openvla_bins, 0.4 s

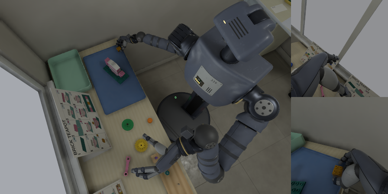R -207 -385 1358, -56 61 56, -55 -78 30, 25, tips 15 19 124, 15 74 125, 6 43 74, -10 40 66, -21 39 60. L -17 191 589, -83 -8 54, 29 -91 31, 96, tips 15 12 123, 21 -106 124, 4 -106 125, -13 -107 122, -28 -104 102. Base. Camera 1160, 0 -36 -93

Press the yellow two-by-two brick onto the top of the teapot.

129 129 131 128 128 128 1 129 134 128 128 121 128 128 128 127 128 128 128 128 128 128 128 128 128 128 128 128 255 128 128 128 128 128 128 128 128 128 128 128 128 128 128 128 128 128 128
